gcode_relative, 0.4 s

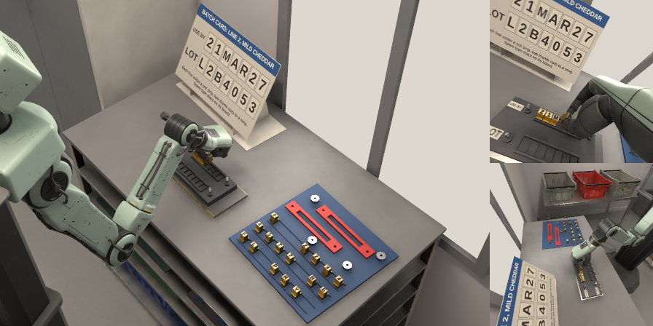R 628 -99 875, 9 17 -98, 87 -50 -1, 1, tips 20 41 148, 22 69 150, 8 54 76, -13 52 67. Camera -517 -743 2249, 62 28 -73, 42 -91 0

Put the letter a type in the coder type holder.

G91 G1 X-0.8 Y2.5 Z-20.7 A-0.5 B-0.2 C0.5 S0.5
